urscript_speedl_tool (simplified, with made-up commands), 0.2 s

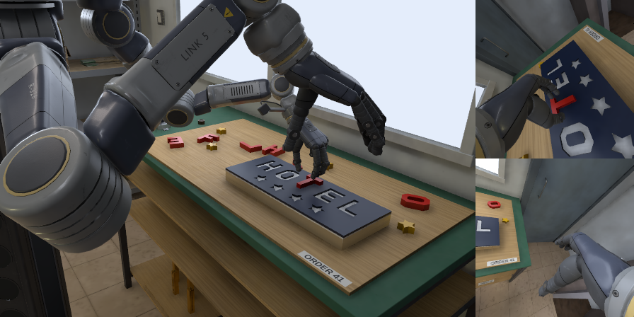R 137 200 540, 7 99 7, 100 -7 -4, 96, tips 15 -12 123, 21 106 124, 4 106 125, -13 107 122, -28 104 102. L 195 444 981, 2 100 -1, -68 2 73, 40, tips 15 -19 125, 25 -75 126, 6 -74 125, -10 -41 63, -22 -40 56. Base. Camera 533, 1 39 92, 100 -1 0

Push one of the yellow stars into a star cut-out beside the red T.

right: speedl(in_tool([0.000, 0.000, 0.000, 0.00, 0.00, 0.00]), a=5)
right: rq_move(0)
right: set_thumb([0.000, 0.000, 0.000])
right: set_index([0.000, 0.000, 0.000])
right: set_middle([0.000, 0.000, 0.000])
right: set_ring([0.000, 0.000, 0.000])
right: set_little([0.000, 0.000, 0.000])
left: speedl(in_tool([-0.062, 0.186, -0.114, -0.01, 0.02, -0.54]), a=5)
left: rq_move(147)
left: set_thumb([0.000, 0.000, 0.000])
left: set_index([-0.005, 0.004, 0.000])
left: set_middle([0.000, 0.000, 0.000])
left: set_ring([0.000, 0.000, 0.006])
left: set_little([-0.001, 0.000, 0.007])
set_base([0.000, 0.000, 0.00])
